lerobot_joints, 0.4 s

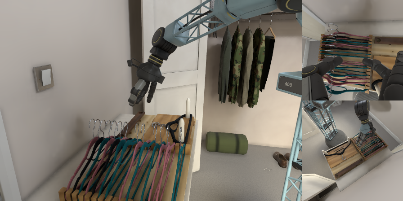R joints -32 68 -75 107 100 61 39, 805 -190 269, 46 -4 -89, -44 -88 -19, 55, tips 0 -40 163, 30 124 157, 0 38 165, -30 125 157. Torso joints 636. Base. Camera 948 653 541, -23 -93 -30, -97 25 -1
{"j1.pos": -32.2, "j2.pos": 67.6, "j3.pos": -75.2, "j4.pos": 106.7, "j5.pos": 100.2, "j6.pos": 60.6, "j7.pos": 38.8, "grip.pos": 36, "thumb_x.pos": 0.0, "thumb_y.pos": -40.2, "thumb_z.pos": 163.0, "index_x.pos": 30.3, "index_y.pos": 124.4, "index_z.pos": 157.2, "middle_x.pos": 0.0, "middle_y.pos": 38.1, "middle_z.pos": 165.2, "ring_x.pos": -30.3, "ring_y.pos": 124.7, "ring_z.pos": 156.8, "t1.pos": 635.6, "forward.pos": 0.0, "left.pos": 0.0, "turn_left.pos": 0.0}

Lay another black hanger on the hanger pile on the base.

{"j1.pos": -40.4, "j2.pos": 69.4, "j3.pos": -72.7, "j4.pos": 107.7, "j5.pos": 112.8, "j6.pos": 50.7, "j7.pos": 42.0, "grip.pos": 36, "thumb_x.pos": 0.0, "thumb_y.pos": -40.3, "thumb_z.pos": 162.9, "index_x.pos": 30.3, "index_y.pos": 124.7, "index_z.pos": 157.4, "middle_x.pos": 0.0, "middle_y.pos": 38.1, "middle_z.pos": 165.1, "ring_x.pos": -30.3, "ring_y.pos": 124.8, "ring_z.pos": 156.8, "t1.pos": 635.3, "forward.pos": 0.0, "left.pos": 0.0, "turn_left.pos": 0.0}
